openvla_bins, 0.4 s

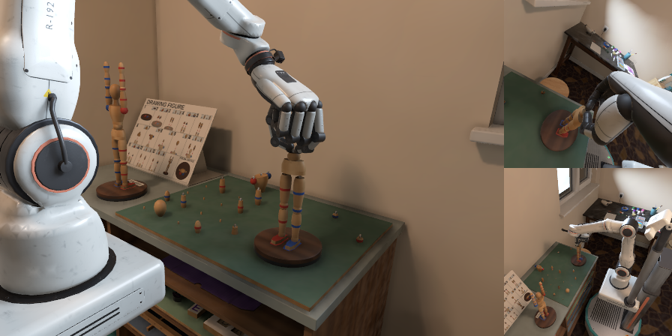R 92 -29 776, 0 95 30, 74 20 -64, 0, tips 24 51 154, 27 76 155, 9 64 89, -14 61 79, -31 59 72. Base. Camera 435, 4 -96 -29

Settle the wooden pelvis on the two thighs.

128 106 130 128 111 123 38 127 116 129 126 143 129 128 127 134 128 126 133 129 126 131 128 128 128
